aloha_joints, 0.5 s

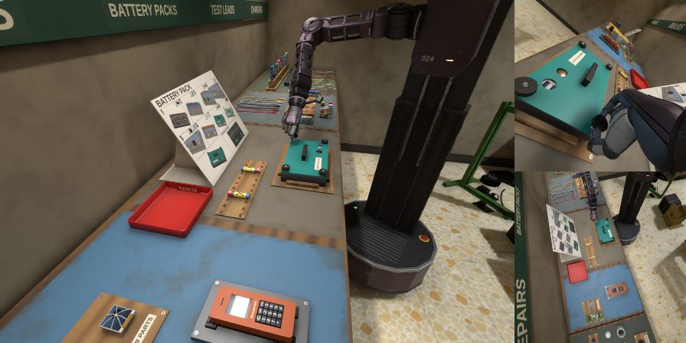R joints 75 77 -113 103 50 -20 36, 441 -330 855, 0 1 -100, 95 30 0, 11, tips 15 23 91, 15 54 92, 5 38 53, -9 36 47, -18 35 43. Torso joints 715. Base. Camera 1176 150 1266, -62 -57 -54, -67 74 -1
[1.316, 1.339, -1.980, 1.806, 0.879, -0.355, 0.630, 0.13, 0.015, 0.023, 0.091, 0.015, 0.054, 0.092, 0.005, 0.038, 0.053, -0.009, 0.036, 0.047, -0.018, 0.035, 0.043, 0.715, 0.000, 0.000, 0.000]

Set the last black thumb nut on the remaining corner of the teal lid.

[1.289, 1.329, -1.971, 1.793, 0.846, -0.342, 0.659, 0.18, 0.014, 0.019, 0.091, 0.014, 0.057, 0.092, 0.005, 0.038, 0.052, -0.009, 0.035, 0.047, -0.018, 0.035, 0.043, 0.715, 0.000, 0.000, 0.000]
